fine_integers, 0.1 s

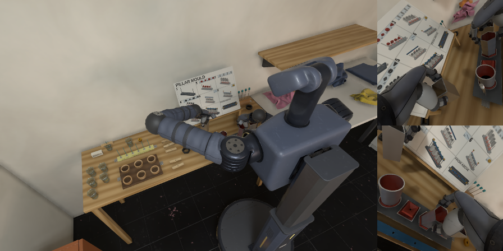R 451 -98 102, 1 0 -100, 100 0 1, 40, tips 14 17 124, 24 72 125, 6 72 125, -11 43 56, -22 42 51. L 541 126 161, 0 0 -100, -70 71 0, 37, tips 15 -22 124, 24 -74 126, 6 -74 125, -10 -43 56, -22 -42 51. Base. Camera -286 486 1097, 66 -20 -72, -37 -93 -8
45076,-9826,10161,22135,22237,68,3962,1381,1728,12421,2363,7169,12545,600,7211,12529,-1057,4259,5561,-2199,4187,5102,54070,12564,16120,11933,-29060,-62,3698,1489,-2177,12388,2392,-7366,12552,632,-7385,12486,-1002,-4326,5574,-2167,-4170,5083,0,0,0

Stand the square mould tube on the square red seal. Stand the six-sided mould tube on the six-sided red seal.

45054,-9836,9845,22137,22256,17,4092,1380,1572,12424,2358,7323,12548,599,7364,12534,-1081,4289,5523,-2146,4159,5152,54104,12545,16142,11930,-29058,-67,2205,1688,-4296,11802,2279,-6193,12333,589,-6298,12182,-1015,-4356,5554,-2114,-4144,5148,0,0,-1
